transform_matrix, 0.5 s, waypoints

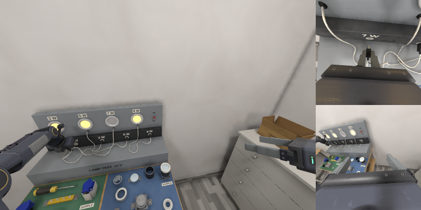R 266 -383 331, 82 37 -43, 32 -93 -20, 110. L 653 443 48, 46 1 -89, 1 -100 0, 14. Base. Camera 62 -16 594, 89 -16 -43, -17 -98 0
right matrix: 0.471 0.315 0.824 0.266 -0.031 -0.927 0.373 -0.383 0.881 -0.202 -0.427 0.331; gripper: 0.110
left matrix: 0.890 0.015 0.457 0.653 0.012 -1.000 0.008 0.443 0.457 -0.002 -0.890 0.048; gripper: 0.014
base: 0.000 0.000 0.000

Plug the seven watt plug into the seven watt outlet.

right matrix: 0.470 0.315 0.824 0.265 -0.032 -0.927 0.373 -0.383 0.882 -0.201 -0.426 0.331
left matrix: 0.888 0.016 0.459 0.664 0.012 -1.000 0.011 0.443 0.459 -0.004 -0.888 0.046; gripper: 0.000
